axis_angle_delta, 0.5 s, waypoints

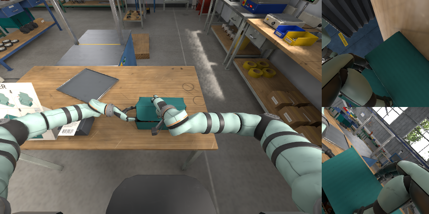R 447 23 955, 39 18 -90, 83 36 43, 67, tips 16 -2 104, 18 78 105, 3 77 106. L 473 126 892, 54 -81 -22, 83 55 -2, 49, tips 13 -9 104, 18 -70 106, 3 -70 105. Base. Head 0 48. Camera 109 0 1407, 61 0 -79, 0 -100 0

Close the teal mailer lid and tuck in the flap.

right position: 1.2 0.0 -1.2; rotation: 0.24 -0.97 0.01 2.0; gripper: 6.2; thumb: -0.3 0.5 0.0; index: -0.1 0.0 0.0; middle: 0.0 0.0 0.0
left position: 0.2 0.1 -0.5; rotation: 0.18 -0.97 0.19 1.2; gripper: 4.7; thumb: 0.0 0.0 0.0; index: 0.3 0.4 0.0; middle: 0.0 0.1 0.0
base: 0.0 0.0 0.0
